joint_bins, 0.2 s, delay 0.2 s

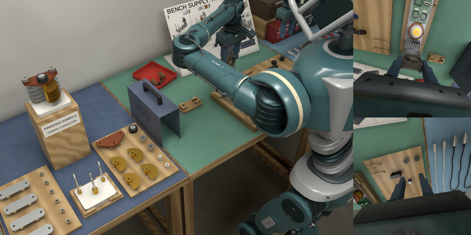R joints 91 58 -87 91 -89 94 -147, 494 -333 157, 0 0 -100, 0 -100 0, 35. L joints 96 13 -90 84 96 -92 -108, 469 0 181, 1 0 -100, 0 100 0, 49. Torso joints 441. Base. Camera -458 839 1001, 63 -40 -67, -57 -82 -4

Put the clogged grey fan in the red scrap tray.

128 128 128 128 128 128 128 82 129 136 131 137 131 127 130 90 128 128 128 128
